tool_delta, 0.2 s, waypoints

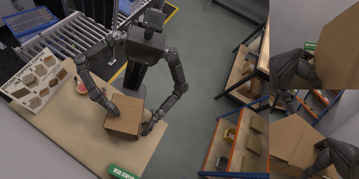R 27 1014 366, 18 98 -11, 87 -21 -45, 81, tips 13 -8 104, 18 89 104, 3 90 105, -10 90 102, -23 87 86. L 263 1163 282, -82 55 -19, 0 33 94, 79, tips 5 3 102, 17 -88 105, 3 -90 105, -11 -90 102, -24 -88 86. Base. Camera 1972, 16 87 47, 98 -18 0

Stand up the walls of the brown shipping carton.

R510542520499501500486t505521503i500500500m500499500r500500500l500501500 L496498503504508497501t503504499i500499499m500500500 B500500500
